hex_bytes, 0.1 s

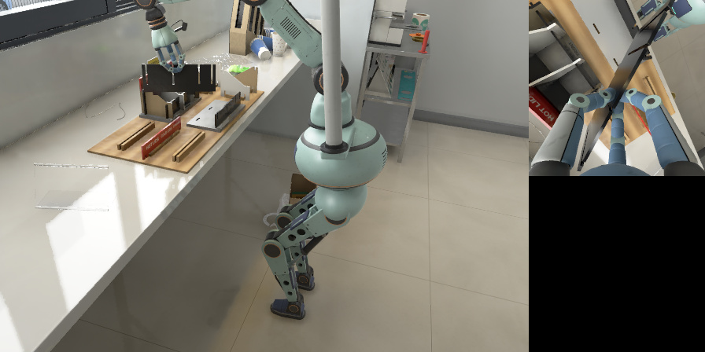R -284 476 1492, 32 94 6, 21 -1 -98, 0, tips 0 -9 146, 5 5 145, -5 5 145. Base. Camera 1544, 3 52 86, 100 -5 0

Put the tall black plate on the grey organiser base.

88C7B58A28BC80260EBE9800800800800800800800800800800800800
